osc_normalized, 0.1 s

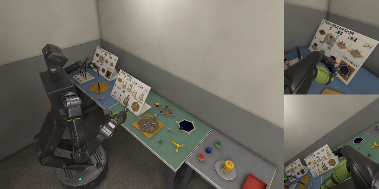R 276 -380 377, 23 92 -31, 97 -25 0, 96, tips 15 -12 123, 21 106 124, 4 106 125, -13 107 122, -28 104 102. L 481 517 174, 69 -27 -67, -36 -93 0, 9, tips 15 -33 125, 24 -57 126, 7 -56 126, -10 -41 58, -22 -41 52. Base. Camera -64 -1099 1141, 46 63 -63, 82 -57 4

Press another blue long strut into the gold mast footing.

[0.000, 0.000, 0.000, 0.000, 0.000, 0.000, -1.00, 0.000, 0.000, 0.000, 0.000, 0.000, 0.000, 0.000, 0.000, 0.000, 0.000, 0.000, 0.000, 0.000, 0.000, 0.000, 0.046, -0.124, -0.006, 0.001, 0.001, 0.020, 1.00, 0.000, 0.000, 0.000, 0.000, 0.000, 0.000, 0.000, 0.000, 0.000, 0.000, 0.000, 0.000, 0.000, 0.000, 0.000, 0.000, 0.000, 0.000]
